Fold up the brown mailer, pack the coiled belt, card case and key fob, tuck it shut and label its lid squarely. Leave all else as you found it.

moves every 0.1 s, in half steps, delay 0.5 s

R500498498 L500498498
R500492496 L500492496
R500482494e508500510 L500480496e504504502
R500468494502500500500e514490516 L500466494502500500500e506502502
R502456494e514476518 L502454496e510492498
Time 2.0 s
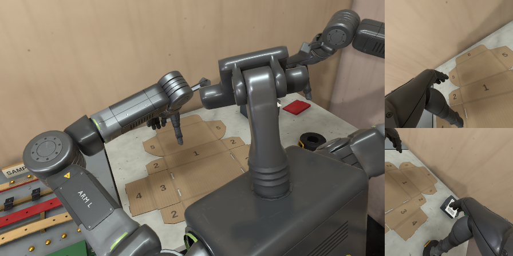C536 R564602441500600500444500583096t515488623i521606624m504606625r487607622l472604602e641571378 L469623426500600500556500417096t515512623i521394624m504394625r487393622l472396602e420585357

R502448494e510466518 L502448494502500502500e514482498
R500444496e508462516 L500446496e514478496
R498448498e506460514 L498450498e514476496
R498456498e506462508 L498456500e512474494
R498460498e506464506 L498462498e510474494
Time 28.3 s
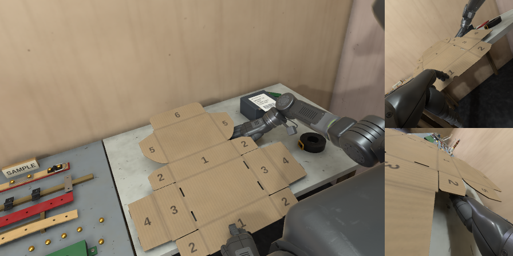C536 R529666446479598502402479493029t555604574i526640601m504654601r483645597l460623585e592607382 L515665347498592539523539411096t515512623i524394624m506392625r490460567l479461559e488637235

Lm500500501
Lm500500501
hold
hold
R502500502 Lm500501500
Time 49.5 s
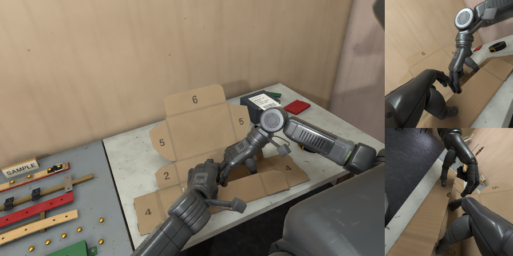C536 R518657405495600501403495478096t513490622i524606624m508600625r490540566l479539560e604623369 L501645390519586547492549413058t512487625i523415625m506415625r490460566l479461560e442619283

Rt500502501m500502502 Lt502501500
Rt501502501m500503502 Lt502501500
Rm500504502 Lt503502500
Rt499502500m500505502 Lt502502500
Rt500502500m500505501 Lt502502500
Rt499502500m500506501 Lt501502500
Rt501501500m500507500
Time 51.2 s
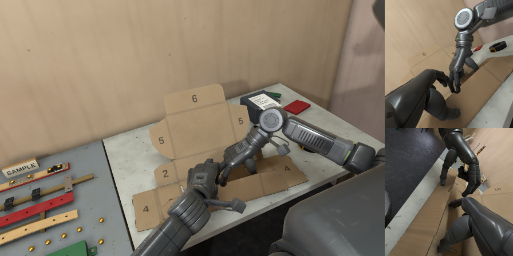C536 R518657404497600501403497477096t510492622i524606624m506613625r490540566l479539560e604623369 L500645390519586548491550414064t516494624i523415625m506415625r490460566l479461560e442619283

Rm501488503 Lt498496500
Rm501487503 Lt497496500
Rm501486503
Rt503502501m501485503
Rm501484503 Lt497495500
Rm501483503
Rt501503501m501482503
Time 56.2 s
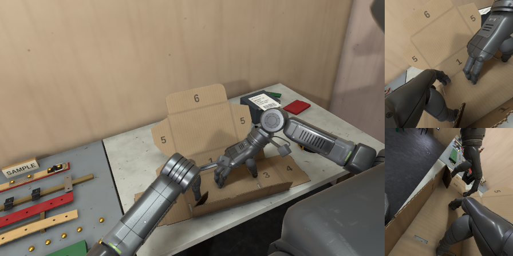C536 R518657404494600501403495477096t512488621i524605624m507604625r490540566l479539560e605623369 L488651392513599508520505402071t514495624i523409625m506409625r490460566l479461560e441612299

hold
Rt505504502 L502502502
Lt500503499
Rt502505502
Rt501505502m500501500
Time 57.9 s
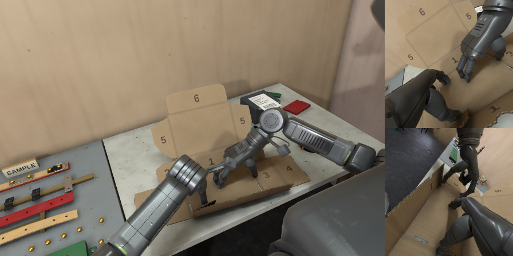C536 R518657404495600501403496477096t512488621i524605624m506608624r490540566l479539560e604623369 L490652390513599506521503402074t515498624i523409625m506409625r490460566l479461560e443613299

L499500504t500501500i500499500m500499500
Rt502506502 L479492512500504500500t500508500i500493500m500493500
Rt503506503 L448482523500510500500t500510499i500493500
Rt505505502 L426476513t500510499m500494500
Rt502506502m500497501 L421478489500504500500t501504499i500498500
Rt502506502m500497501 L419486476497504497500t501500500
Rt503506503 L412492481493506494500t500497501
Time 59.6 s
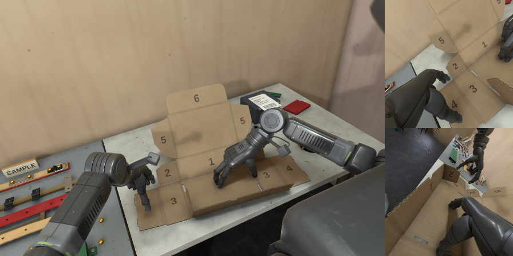C536 R518657404495600501403495477096t511487621i524605624m506607625r490540566l479539560e605623369 L451648388521597493509491401089t515505625i524401625m506401625r490460566l479461560e430599291

Rt501507502 L546500512
L548500513
L537502508
Rt503507503
Rt501508503m500496501 L508502502i501500500
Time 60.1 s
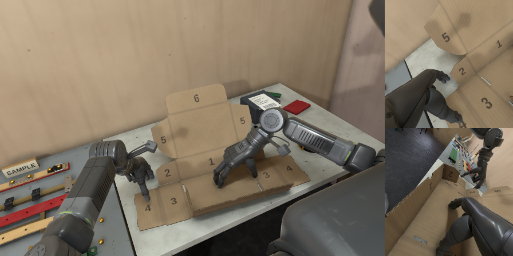C536 R518657404495600501403495478096t512487621i524605624m507607625r490540566l479539560e604623369 L450653400523596486510484402089t515505625i524401625m506401625r490460566l479461560e436599305

Rt503508503
Rt501509503
Rt502509503 L507496495i502501500
Rt501509503m500498501 L517478477499502504500
L527464461500504508500
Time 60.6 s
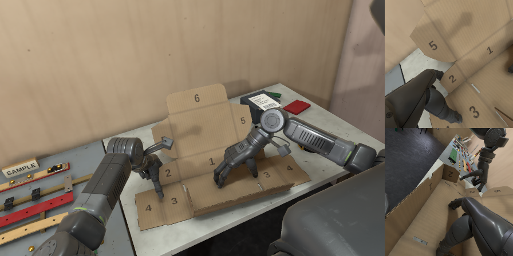C536 R518657404494600501403495477096t511486621i524605624m507606625r490540566l479539560e605623369 L459653402522597487511484402089t515505625i523401625m506401625r490460566l479461560e438601308

Rt502509503 L534466456505512507500i502500501
L534476458510520502500
Rt502509503m500499501 L537486469515528499500
Rt501509503 L539496480516532499500
Rt502509503 L538502494516532503500i500501500
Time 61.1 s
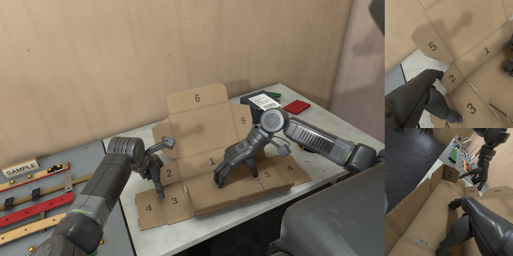C536 R518657405494600501403495477096t511485621i524605624m507605625r490540566l479539560e605623369 L460651399521597487511484402089t515505625i524402625m506401625r490460566l479461560e437600306

Rm499499501 L533508501515532505500
Rt501509502 L527510510514532509500
L523512515514532513500
Rt501509503 L522514521513530515500i500499499e506500518
Rt502508503m500499501 L522518529515528518500e511500523
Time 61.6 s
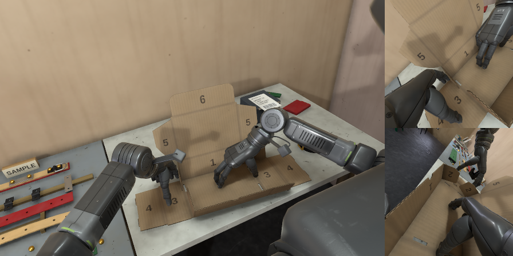C536 R518657404494600501403495477096t511485621i524605624m507606625r490540566l479539560e605623369 L469647391517598493493494400090t515505625i524401626m506401625r490460566l479461560e433600297

L523522538514522519500i500498499
Rt501508502 L521520537510516519500i500499500
Rt500508502 L513512523506508511500
L506504511
Rt501508502
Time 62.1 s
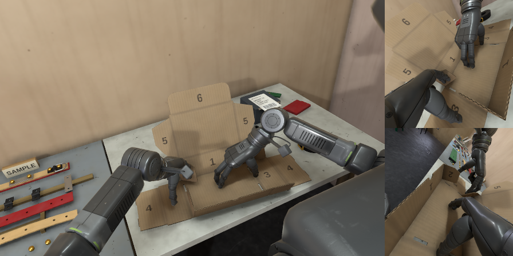C536 R518657404495600501403495477096t510486621i524605624m506606626r490540566l479539560e605623369 L475649394505600503463505407088t515505625i524403626m506402625r490460566l479461560e434602298

L500502502500500500500
Rt502507502m501500500
Lm500498500
Rt503507503
Rt502507502
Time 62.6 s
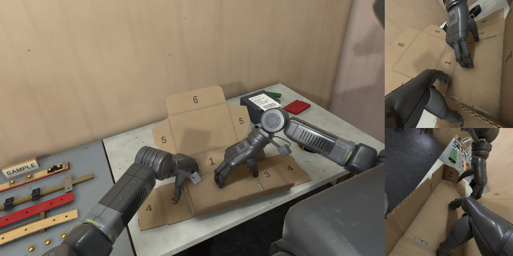C536 R518657404494600501403495477096t510486621i524605624m506606626r490540566l479539560e605623369 L478652399495599510454507412089t515505625i524401625m506403625r490460566l479461560e437603303

Rt504507503
L501500504
Rt501507503m500501501
Rt502507503 Lm500498501
Rt503507503
hold
Rt501507502
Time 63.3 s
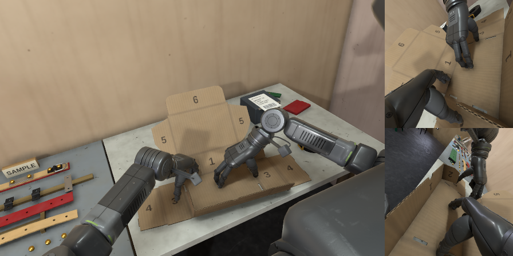C536 R518657405494600501403494477096t511486620i524605624m507606625r490540566l479539560e605623369 L478653399496599510454507412089t515505625i524401625m506402625r490460566l479461560e437603303

Rt502507502 Lm500498499
Rt501507503m499501500
Rt504507503
Rt501507503
Rt502507502 Lm499499500
Rt501507502
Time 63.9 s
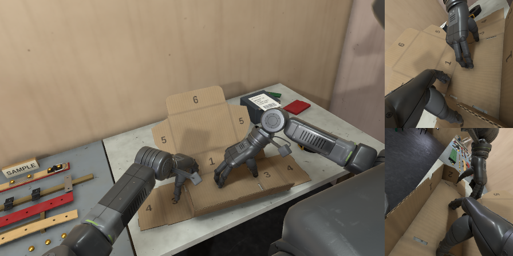C536 R518657404494600501403494477096t511486620i524605624m506606626r490540566l479539560e605623369 L478652399495599510454507412089t515505625i524401625m506401626r490460566l479461560e437603303

Rt502507502
Rt502507503m500501500
Rt504507503 Lm500499500
Rt501507503 L499502504
Rt503507503 L499504504
Rt502508503m500502501
hold
Rt501508503
Rt502508502
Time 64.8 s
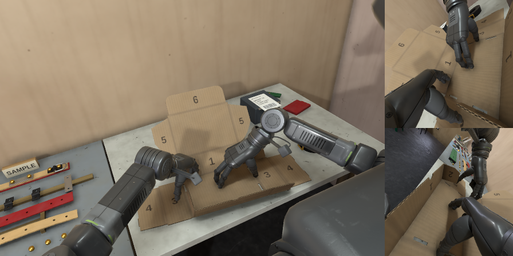C536 R518657404494600501403495477096t511486620i524605624m506606625r490540566l479539560e605623369 L478652399496599510454507412089t515505625i524401625m506401625r490460566l479461560e437603303

Lt500501500i500498500m500498500
Rm501502500 L495486493495498495500t500503500i500497500m500496500
Rt503507503 L487464477493496486500
Rt504507503 L483436476493494484500m501496500
Rt501507503m500501500 L485418482494496489500m500499500
L473422482498500489500m500501500
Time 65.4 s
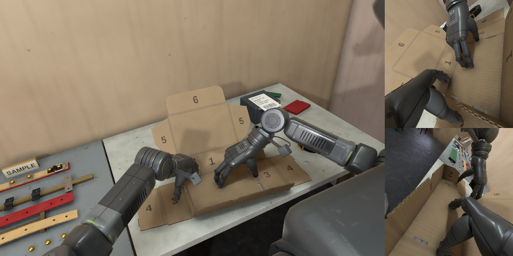C536 R518657404494600501403495477096t511486621i524605624m506606625r490540566l479539560e605623369 L478653399496599511454507412090t515505625i524401625m506401625r490460566l479461560e437603303

Rt503508503 L451446469503506488500
Rt502508503 L430466456507510487500
Rt503508503 L418478452507512485500
Rt501508503 L438486464506508489500
Rt502508503
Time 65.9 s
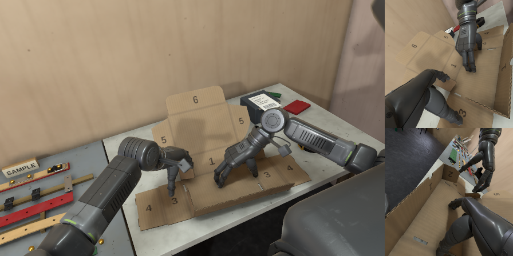C536 R518657405494600501403495477096t511486621i524605624m507606625r490540566l479539560e605623369 L475639394505600506457508410096t515508624i524398625m506396625r490460566l479461560e433598299

Rt501508503 L498500502
Rt502509503 L503500507498500500500
hold
R508522500495500503500t504508503i500491501m500496500 L503500505498504500500t500496500i500504500m500504500
R512494503496504501500t504511504i500486502m500490501 L507498506497518505500t500490500i500510500m500509500
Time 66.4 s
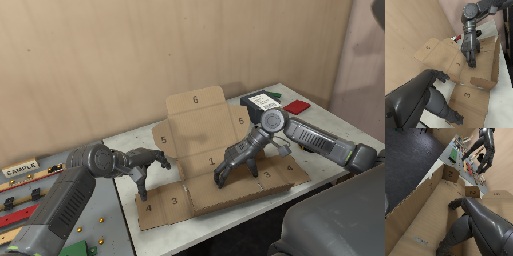C536 R518657404494600501403495477096t511486621i524605624m506606625r490540566l479539560e605623369 L459632384516598512452518414095t515508624i524398625m506398625r490460566l479461560e425593284

R513460505496510499500t505513503i500485501m500487500 L513494507498530510500t500497500i500501500m500501500
R510430508498514500500t504511502i500494500m500487500 L515490507497534512500t500487501i499506501m500506500r500500498l500500498
R511418506500516498500t501510500i500496500m500490500 L518488504495534511500t500498500i500503500m500503500r500500499l500501500
R514422503500516498500t500509501i500494500m500495500r500500499l500500499 L516490501495534511500t500497500i500503500m500505500
R521432498500518500500t500499500i500499500m500499500r501500500l500500499 L518490502497534512500t500501499i500501499m500504500r500500501l500500501
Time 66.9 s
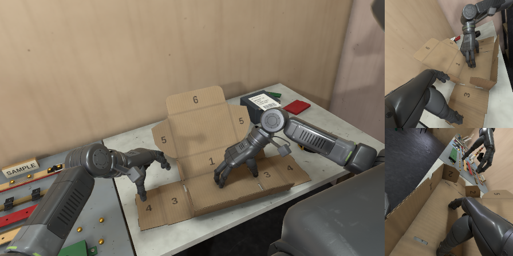C536 R518657404496600501402496478096t510487621i524600625m506607625r490540566l479539560e605623369 L460632384516598510450517415090t515506624i524401626m506400625r490460566l479461560e425594284

R530448492499522506500t500500499i500499500m500499500r501500500l501500500 L520492504497532512500t500492500i500502500m500505500r499500500l500499499
R542466485498526510500t501513499i500495500m500492499r500500499l500500499 L525492507496528509500t500501500i500499500m500501500r500500501l500499500e511486541
R552480478497530514500t500501500i500501500m500498500r499500500l500500501 L529492508496524507500t500501500i500501500
R557486473497530516500t500499500i500501500 L533494509498518508500m500499500
R557490472496532518500i500504500r500500501l500500501e568530443 L541496511499512506500
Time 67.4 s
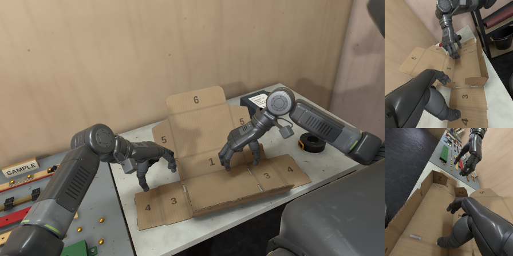C536 R521641406498600500400498491067t515505625i524586625m506589625r490540566l479539559e607620372 L463630386508600504426508433075t515497625i524408626m506407625r490460565l479461560e428592293

R557490472496532518500e565528436 L544496514499508504500
R557492472496532518500m500501500 L550498515
R555492473498532518500 L551498517
R553494473498532518500 L551502517
R547498471499532516500 L553504518
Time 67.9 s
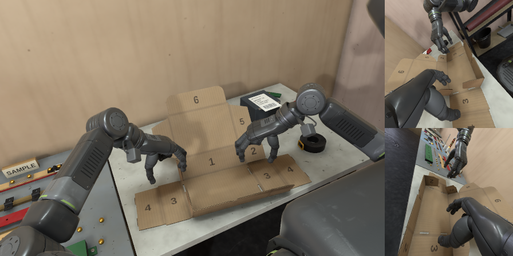C536 R533634402487599500402488516065t515507625i524587625m506587625r490540566l479539560e620623366 L469628388501600500413501451073t515497625i524409626m506409625r490460566l478460560e431590303

R537506473501532515500 L557514519
R524512475503532513500 L559528521
R511520476506534511500 L555552520
R503526476506534510500 L543570518
R495530476508534510500 L525588509e525534506
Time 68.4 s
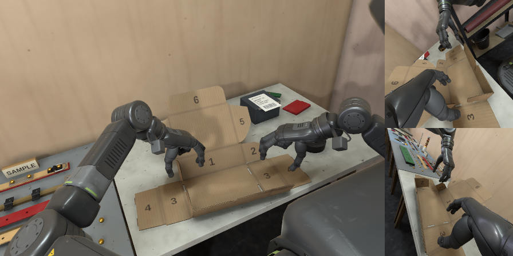C536 R546632395472596504414473544067t515506624i524588625m506588625r490540566l478539560e637628348 L482629392500600500412500453073t515497625i524410626m506409625r490460566l478460560e435591311

R491532476508534508500 L510592502
R489534475508536508500 L500582498
R490530479509532506500e445512396 L498566498
R494516489505518503500 L498546500
L500532500
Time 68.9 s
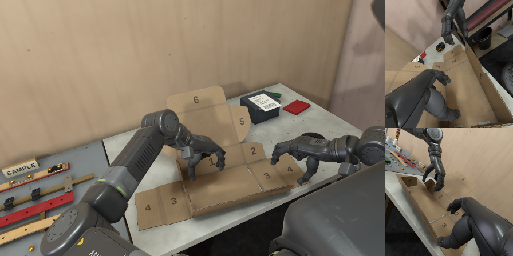C536 R551636390464592517434462565067t515506624i524588625m506588625r490540566l478539560e640635325 L496641398500600500412500453073t515497625i524410626m506409625r490460566l478460560e443596318

R502502502
L497528497t500499500i500499500m500498501
L497528497m500497501
Lt500498500i500498500
Lm500496501
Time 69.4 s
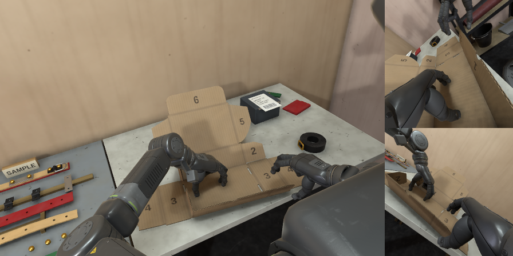C536 R549643385465588531454455576067t515506624i524588625m506588625r490540566l478539560e627640300 L496656398500600501412501453073t515498624i524410626m506410625r490460566l478460560e448603317

L497528497t500497501
Li500497500m499495501
R501498504 Lt499496501
Lm499494501
hold
Lt499496500i500496499
hold
Rt500499500i500501500m500501500 Lt499496500i500496500m499494502
